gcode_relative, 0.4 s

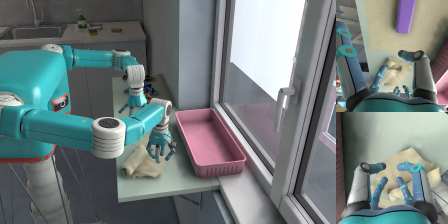R 509 -116 52, -2 0 -100, -95 31 2, 36, tips 0 -26 122, 23 0 121, 0 23 122, -23 0 122. L 423 92 109, 0 0 -100, 58 82 -1, 40, tips 0 27 123, 96 0 109, 0 -27 123, -96 0 108. Base. Camera 465 -1093 768, 7 88 -47, 100 -8 -1

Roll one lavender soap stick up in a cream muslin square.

T1 G91 G1 X5.0 Y0.3 Z-3.6 A0.1 B-0.8 C-2.2 S44.1
